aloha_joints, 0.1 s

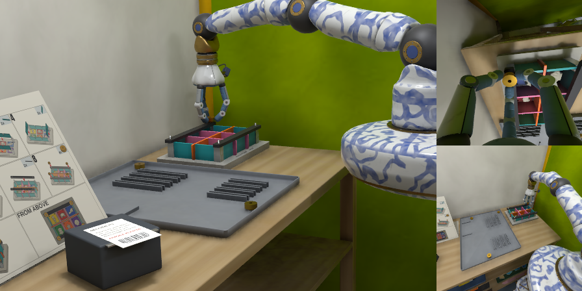R joints 22 72 23 33 -23 78 -151, 683 -180 883, -1 1 -100, -79 62 1, 25, tips 0 -21 147, 18 10 147, -17 11 147. Torso joints 538. Base. Camera -255 1605 1286, 44 -86 -24, -89 -45 -4
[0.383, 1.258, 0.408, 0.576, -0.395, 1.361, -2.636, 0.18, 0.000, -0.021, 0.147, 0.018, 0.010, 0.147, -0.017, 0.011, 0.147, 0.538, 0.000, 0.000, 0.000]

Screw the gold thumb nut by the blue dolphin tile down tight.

[0.383, 1.258, 0.408, 0.576, -0.395, 1.360, -2.636, 0.07, 0.000, -0.017, 0.146, 0.012, 0.007, 0.145, -0.013, 0.007, 0.145, 0.538, 0.000, 0.000, 0.000]
